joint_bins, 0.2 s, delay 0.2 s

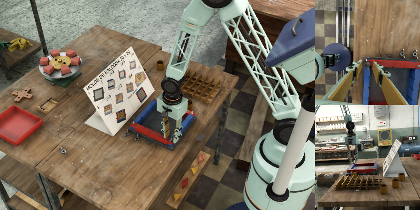R joints -13 30 137 1 13 -73, 526 119 88, -1 0 -100, 100 -8 -1, 44. Torso joints 166. Base. Camera -54 1171 1403, 39 -62 -68, -85 -53 0

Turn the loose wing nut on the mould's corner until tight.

128 129 128 128 127 128 63 128 128 128 128
